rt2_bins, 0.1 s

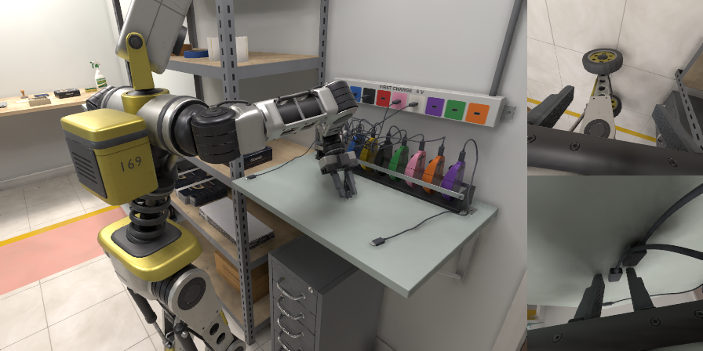R 478 -304 936, -32 -56 -76, 87 -49 0, 32. L 145 336 523, -23 -31 -92, 96 -24 -16, 110. Base. Camera -333 -665 1408, 68 59 -43, 64 -77 -3

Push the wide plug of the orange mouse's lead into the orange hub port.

0 128 128 128 128 128 128 181 128 128 128 128 128 128 0 128 128 128
